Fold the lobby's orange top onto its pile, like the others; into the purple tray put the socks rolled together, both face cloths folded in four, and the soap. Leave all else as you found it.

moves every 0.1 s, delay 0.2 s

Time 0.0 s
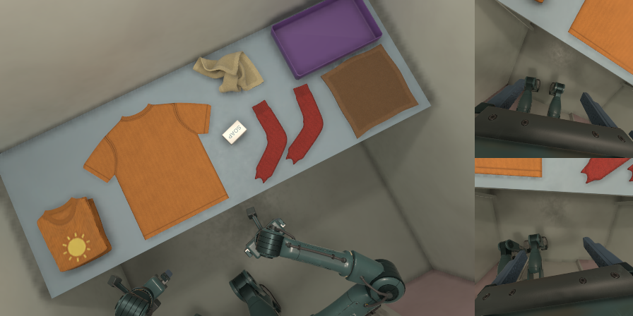C583 R521777224500600500573500568110e592726199 L439767187501600501574499567110e409724119

hold
R500498500 L500498500
R500493500e500493500 L500493500e500493500
R500485500e500485500 L500486500e500485500
R500479500e500479500 L500479500e500480500
R500475500e500477499 L500475500e501477500
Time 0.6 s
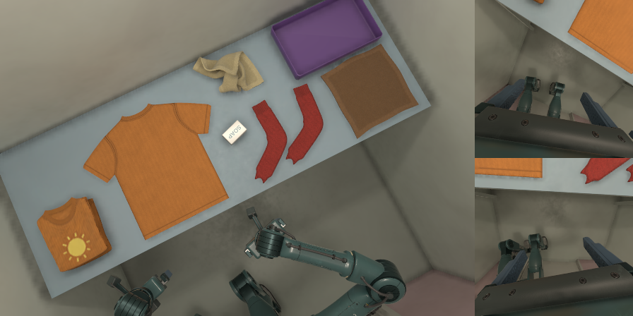C583 R521773224500600500573500568110e592723199 L439763187501600501574499567110e409721119

R500475500e500477499 L500475500e501477500
R500478500e500479500 L500478500e500479500
R500479500e500479500 L500479500e500479500
R500480500e500479500 L500479500e500479500
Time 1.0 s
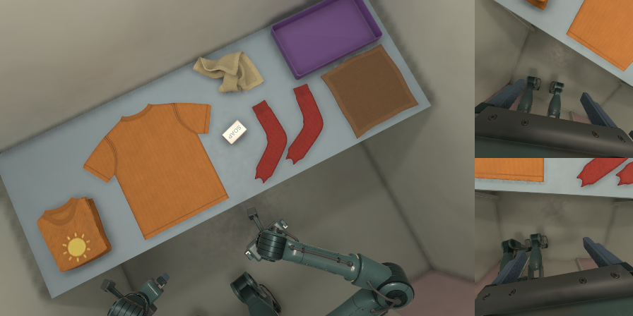C583 R521763223500600500573500568110e591713199 L440753187501600501574499567110e409711119

R500480500e500480500 L500480500e500480500
R500481500e500481500 L500481500e500481500
R500481500e500481500 L500481500e500481500
R500481500e500481500 L500481500e500481500
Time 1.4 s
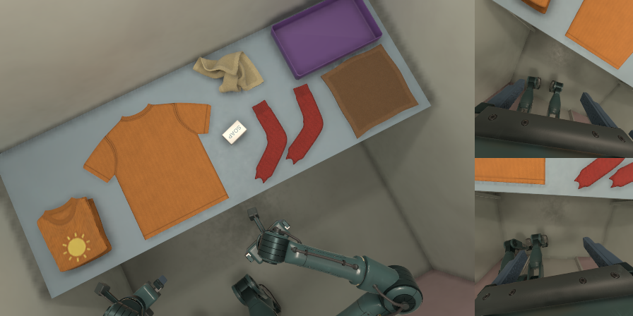C583 R521754223500600500573500568110e591704199 L440744187501600501574499567110e409702119

R500481500e500481500 L500481500e500481500
R500483500e500482501 L500483500e499481500
R500488500e501483502 L500488500e498483500
R500495500 L500495500
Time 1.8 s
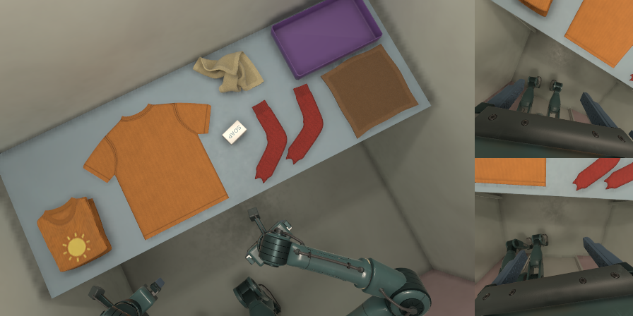C583 R521746223500600500573500568110e591696199 L440735187501600501574499567110e409694119

R500499500
hold
L500498500
hold
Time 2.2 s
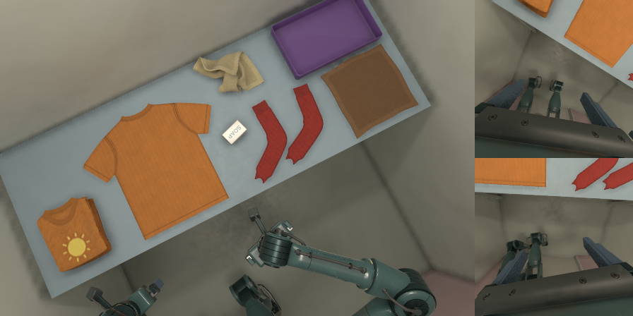C583 R521745224500600500573500568110e592694199 L439734187501600501574499567110e409692119

hold
B505499498
B514496494
B525493488
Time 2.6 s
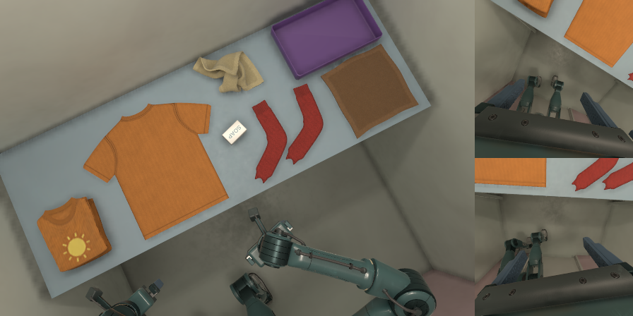C583 R521744224500600500574500568110e591694200 L439734187501600501574499567110e409692120

B535490483
B543488479
B551486476
B557484474
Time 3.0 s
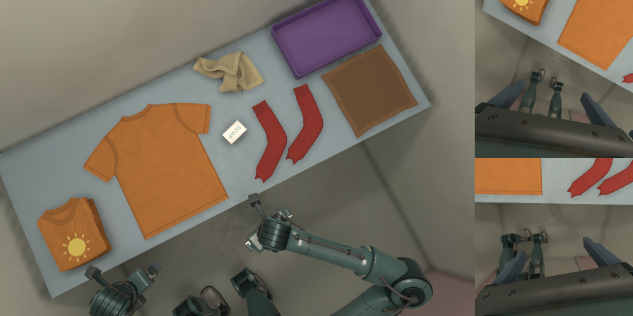C583 R520744236500600500577500564110e590694209 L437734204501600501577499564110e403692137

B561483472
B563482470
B565481469
B564481470
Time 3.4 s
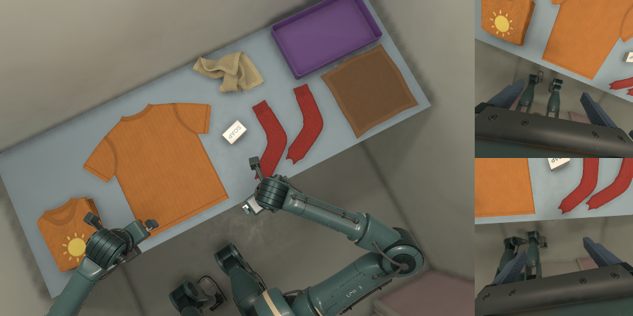C583 R519744259500600500582500558110e587694226 L434734234501600501582499557110e395692171

B560483471
B555484473
B549486476
B542488481
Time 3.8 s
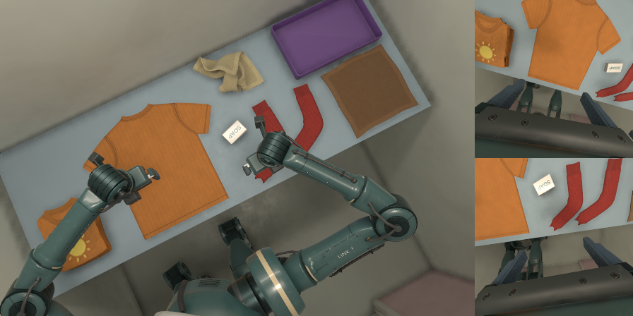C583 R521745283500600500587500550110e585694244 L434734265501600500587499549110e390692205

B533491485
B523494489
B513497493
hold
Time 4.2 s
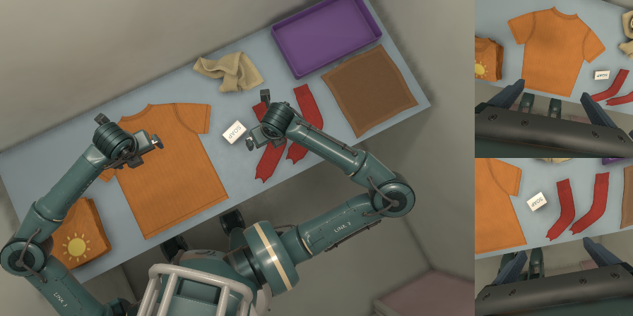C583 R523745296500600499589500546110e585694254 L435734283501600500589499545110e388692225

hold
hold
hold
hold
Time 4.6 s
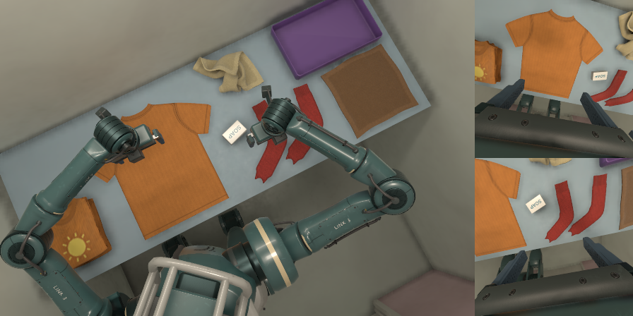C583 R524744297500600500589500545110e585693254 L436734283501600500589499545110e388692227

hold
hold
L487505498501500501460
L473510497502500501460
L459516495503500501460
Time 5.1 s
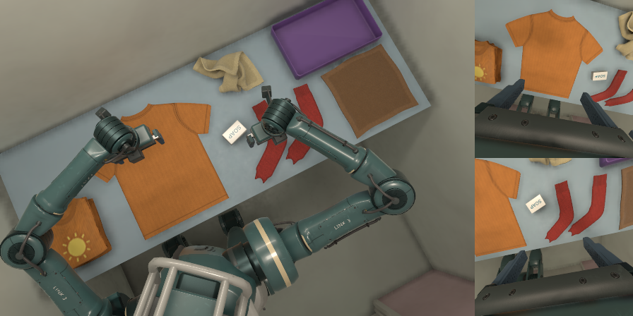C583 R524744297500600500589500545110e585693254 L435734284501600501589499545109e386692226

L452521494504500502460
L451525494504500503460
L453527495504500503462
L456529496505500502500e473513477
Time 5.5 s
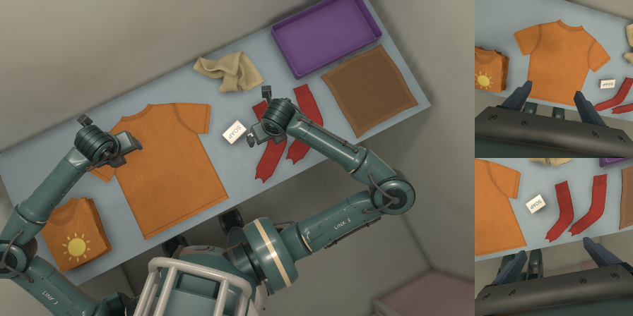C583 R524744297500600500589500545110e585694254 L417742282498600506589499545074e372697217

L458530496505500502500
L461531496504500503500
L464533498504500503500
L468535499504500503500
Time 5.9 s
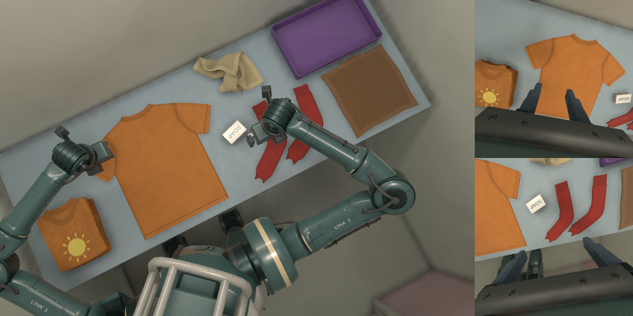C583 R524744297500600500589500545110e585694254 L398755280494599513589499545040e361704208

L470536499505500502500
L473536500505500502500
L476537501504500502500
L479540502503500502500
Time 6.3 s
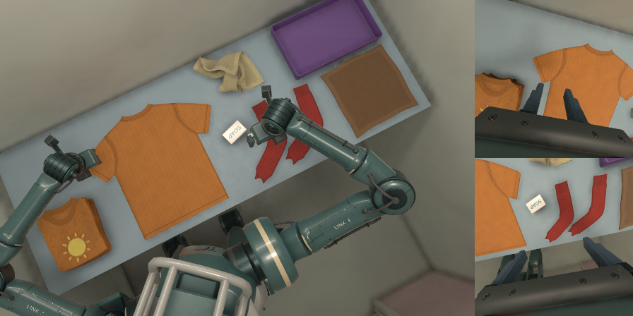C583 R524744297500600500589500545110e585694254 L384770280491598520589499545040e355712201

L481543502503500502500
L484543502504500502500e497517498
L488540501503500502500
L492531501502500501500
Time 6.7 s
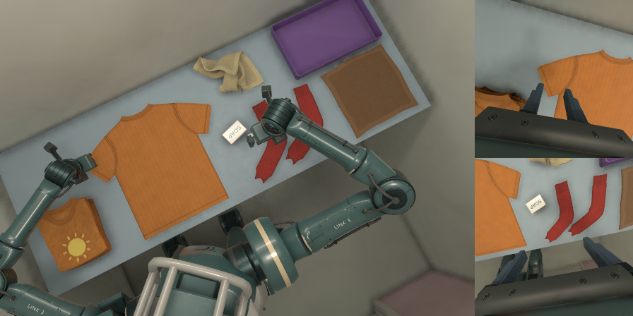C583 R524744297500600500589500545110e585693254 L375788281488596524589500545040e353720199

L495522502502500501500
L497512501
hold
hold
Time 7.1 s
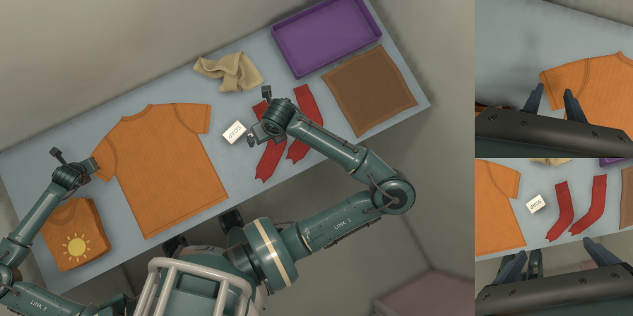C583 R524744297500600500589500545110e585693254 L372800281486595527589500545040e352725200

hold
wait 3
R501502501500502501500
R502504501499503502500
R503507502498505503500
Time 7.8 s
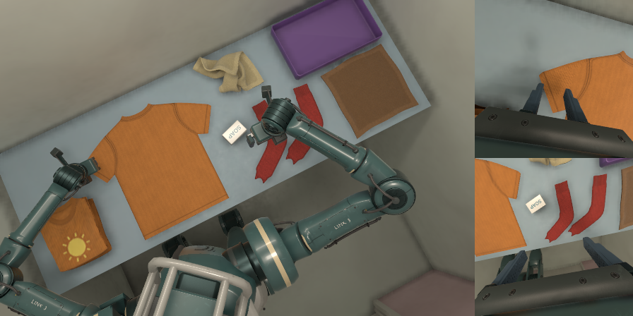C583 R524745297500600500590500544110e586694254 L372801281486595528589500545040e352725200

R504509503498506504500
R504512503498508505500
R503515502497509506500
R501517502495510507500
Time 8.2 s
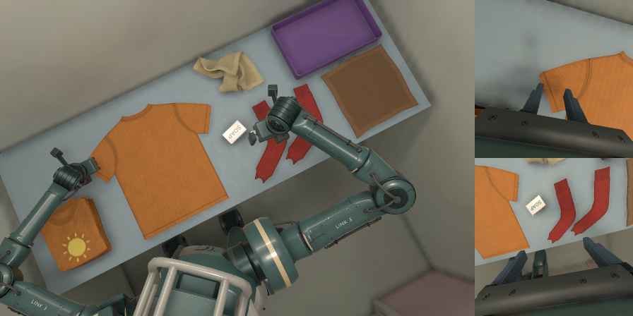C583 R525749298494600497593507536110e589700254 L372801281486595528589500545040e352725200

R499520503494510508500
R496523502494510508500e506537505
R492526501493510508500e504543507
R487528500492510508500e500544509
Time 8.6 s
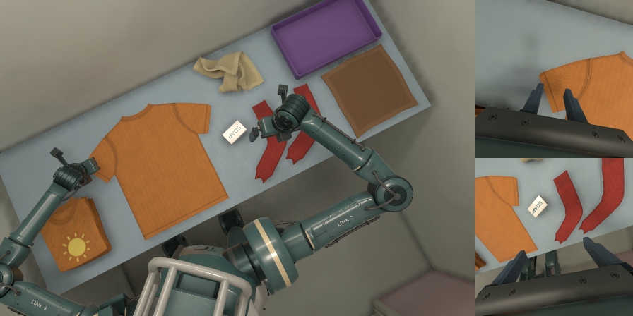C583 R525757299481598491596520520110e592713256 L372801281486595528589500545040e352725200

R480530498491510508500e497544510
R473531496490508508500e492544512
R466530495489506508500e486545515
R460528492488505507500e480546517
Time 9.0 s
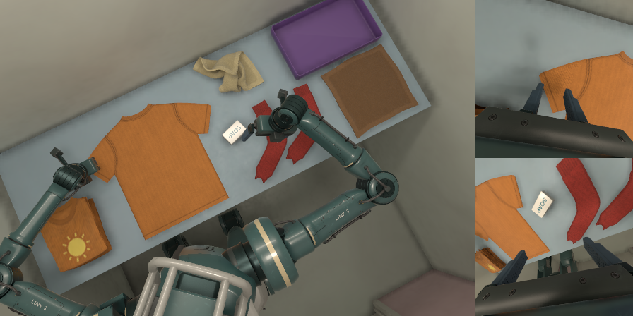C583 R517770298467593481594534503110e590733260 L372801281486595528589500545040e352725200

R453526488489503506500e474542519
R447524484490501505500e468540520
R442520481490499503500e462537522
R438515476490497502500e455532524
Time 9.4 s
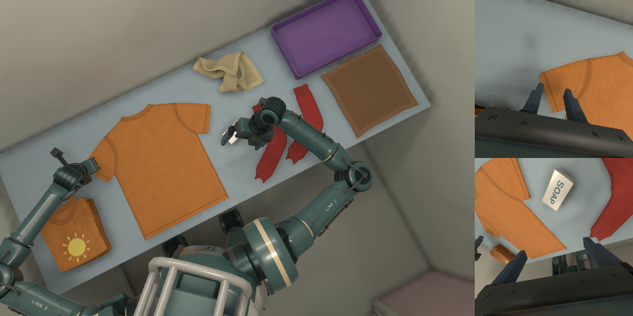C583 R497782293458585468591542492110e579752268 L372800281486595528589500545040e352725200

R436511472492495501500e451526523
R437507467495493499500e447521522
R438504463497492498500e444515521
R441501459498492497500e442508519
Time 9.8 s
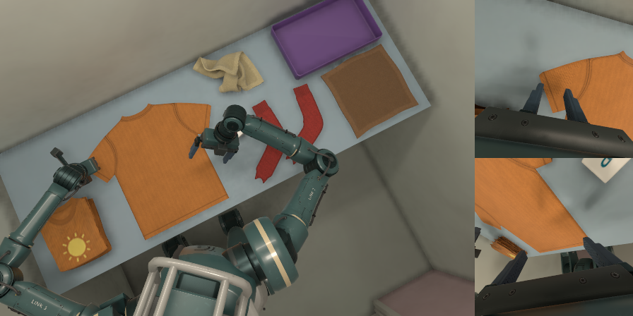C583 R470788282461580455591541494110e558764279 L372801281486595528589500545040e352725200

R446499457500491496500e441502516
R451498455503490495500e440496513
R457498455506490495500e440492509
R463499455508491495500e443487506
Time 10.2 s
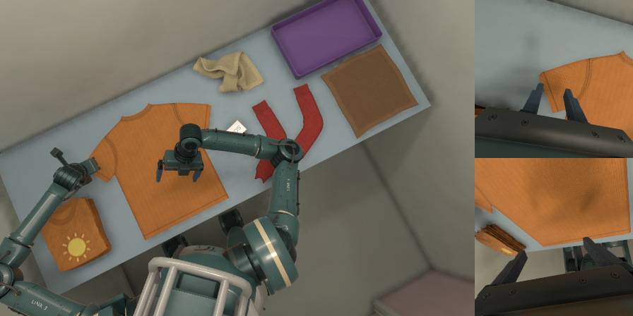C583 R446788263474583450594534507110e531765286 L372801281486595528589500545040e352725200

R469501456509491494500e445484503
R474501459511492495500e447481499
R479502463512492496500e452480496
R484504466512493496500e456479493
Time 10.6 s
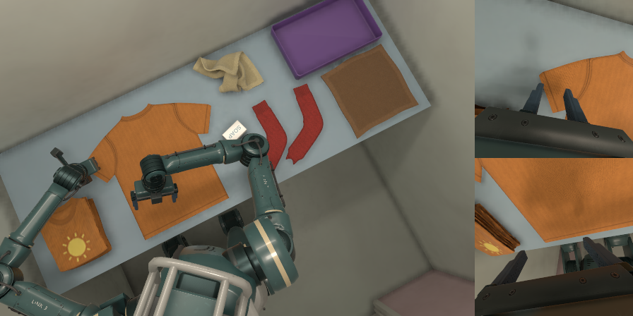C583 R431789245488591460594523524110e507758287 L372801281486595528589500545040e352725200

R487506470513494496500e460480491
R490506474513494497500e465480490
R493506478512495498500e469481489
R495506483511496499500e475483490
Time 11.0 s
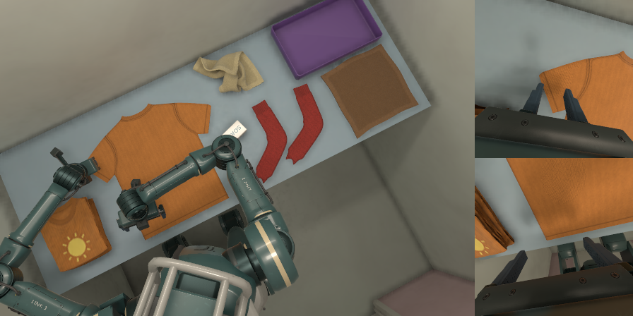C583 R425791232497597478592511537110e489749284 L372801281486595528589500545040e352725200

R496506486510496499500e478485490
R497506489509497500500e481487490
R498505492508498500500e486490492
R499504494506498500500e489492493
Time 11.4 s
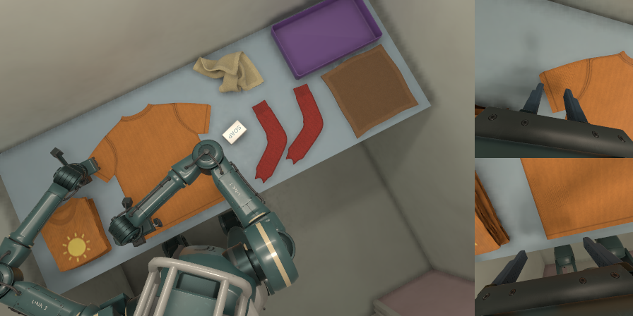C583 R423794226500600493590503543110e479742279 L372801281486595528589500545040e352725200

R499502496504499500500e493495495
R500501498e496497497
hold
R500500500
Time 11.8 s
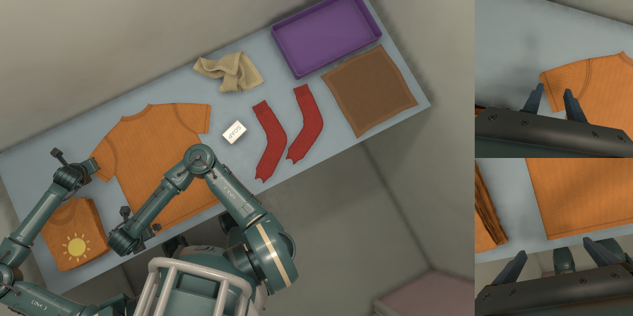C583 R423795224500600500590500545110e475740277 L372801281486595528589500545040e352725200

hold
hold
R500505500500499500460 L499503502
R501511501500499500460 L499507503
R501516501500500500460 L499511505
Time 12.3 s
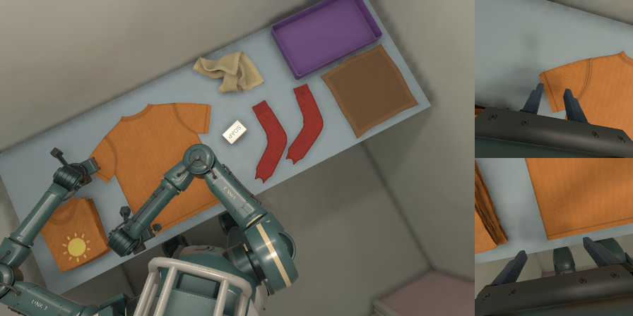C583 R423796224500600500589500545107e475740277 L371801282486595528589500545040e353725200

R502519502500500500460 L498513506
R502521502500500500460 L497514506
R502521501500500500460 L498513506
R501519501 L498513505
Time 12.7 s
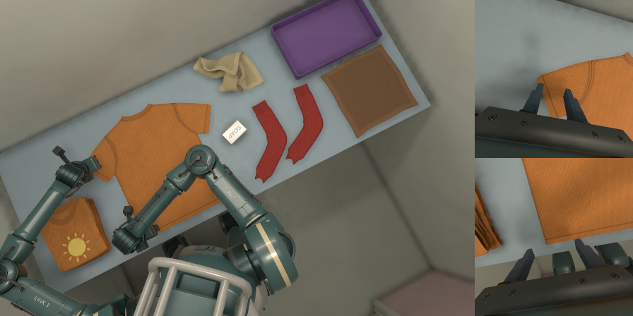C583 R424804225500600500589500545071e476744277 L371806284486595528589500545040e354728202

R501516501 L498511504
R501513501 L498508504
R501510500 L499506503
hold
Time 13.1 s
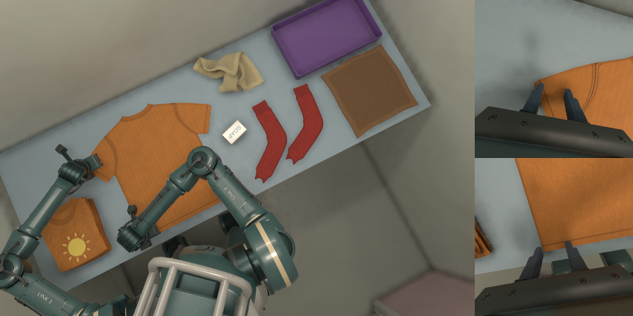C583 R424811225500600500589500545040e477748276 L370811286486595528589500545040e355731205

R500501500 L499501500
L499500500
hold
hold
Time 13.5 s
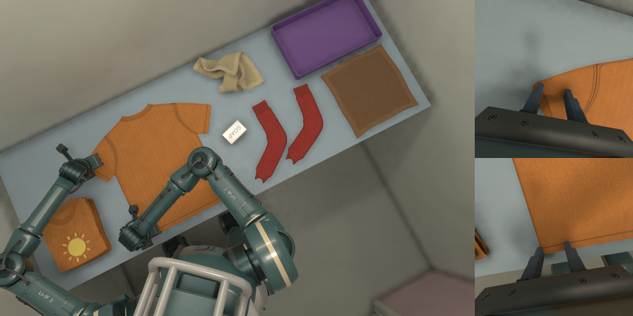C583 R424812225500600500589500545040e478749276 L370812286486595528589500545040e355731205

R500501500 L500501500
R500502500 L500502501
R500503500 L500503501
R500503500 L500503501
R500503500 L499503501
R500503500 L499503501
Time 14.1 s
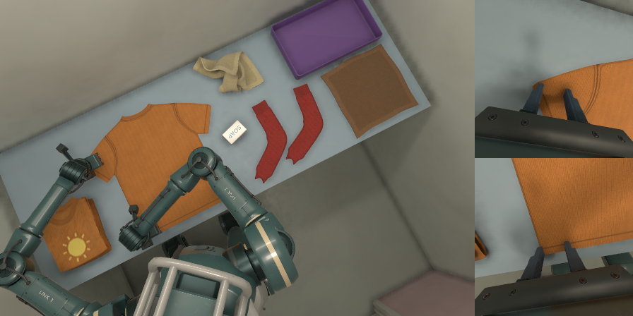C583 R424813225500600500589500545040e478749276 L370813287486595528589500545040e356732205

R500503500 L500504501
R500503500 L500504501
R500503500 L500503501
R500503500 L500503500
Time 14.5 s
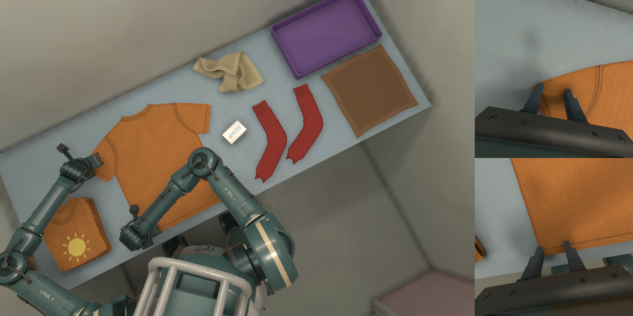C583 R425815225500600500589500545040e478750276 L369814287486595528589500545040e356733206

R499503500 L500504500
R499503500
R500503500
R500503500
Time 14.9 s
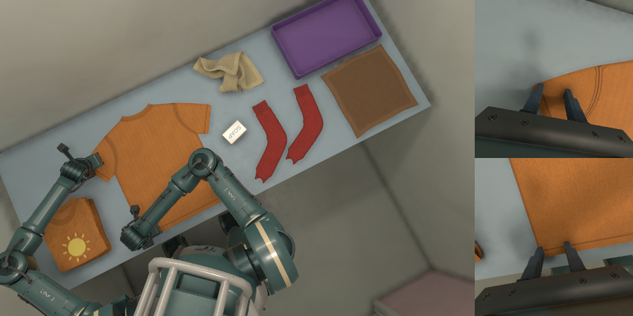C583 R424816225500600500589500545040e478750275 L369814287486595528589500545040e356733206

R500503501
hold
R500503500
hold
hold
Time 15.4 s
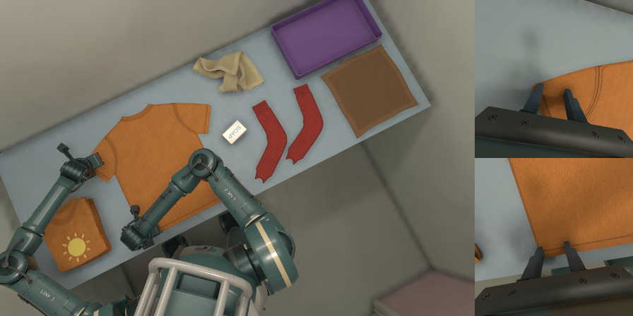C583 R425817225500600500589500545040e478751275 L369814287486595528589500545040e356733206

R500503501500500500497 L499503499499500500497
hold
R500502500500500500497 L499504500
L500504500500500500497
R499503500499500500497
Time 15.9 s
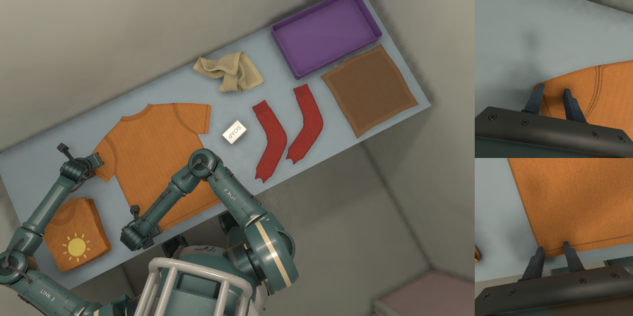C583 R425817225500600501589499545035e478751275 L369814287486595528589500545037e356733206

L499504499499500500497
R500502500500500501497
L499504499499500500497
R500503500500500500497
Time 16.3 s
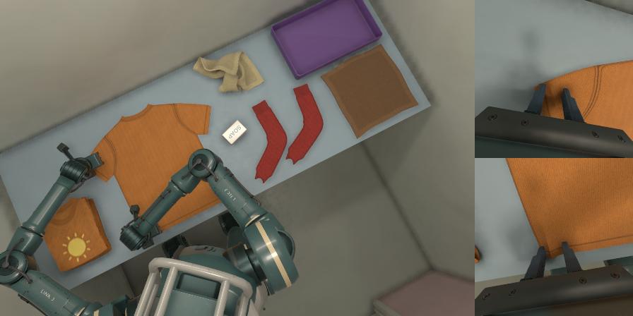C583 R425817225500600500589500545030e478751275 L369814288486595528589500545032e356733206

L499504499500500500497
R500503500499500500497
L499504499499500500497
R500503500500500500497
